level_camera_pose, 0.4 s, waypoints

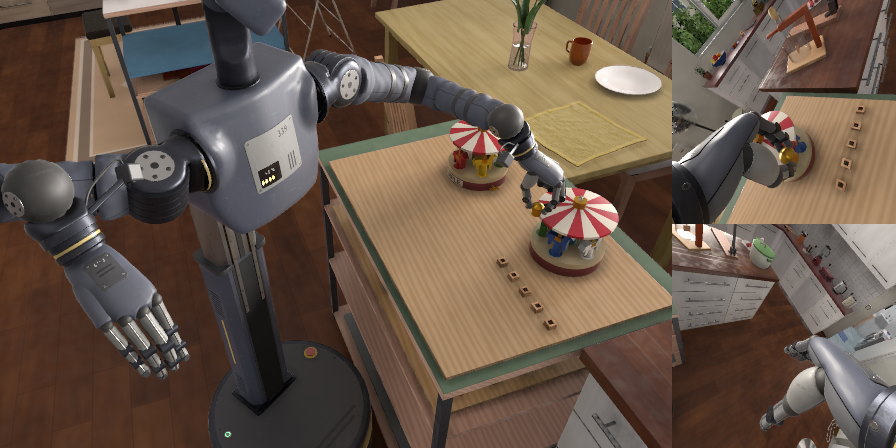R -271 574 440, 0 100 0, 76 0 -65, 96, tips 15 -12 123, 21 106 124, 4 106 125, -13 107 122, -28 104 102. L 420 839 969, 0 100 0, -93 0 38, 20, tips 15 -28 124, 24 -62 126, 6 -63 125, -10 -42 56, -22 -42 51. Base. Camera 1903, -4 67 74, 100 5 0
R432643360500600500576500435096t500500500i500500500m500500500r500500500l500500500 L605710492500600500407500538020t500500500i500500500m500500500r500500500l500500500 B500500500

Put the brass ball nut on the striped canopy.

L626703499501600500407500538005t502481494i498510497m500506497r500499499l500499499
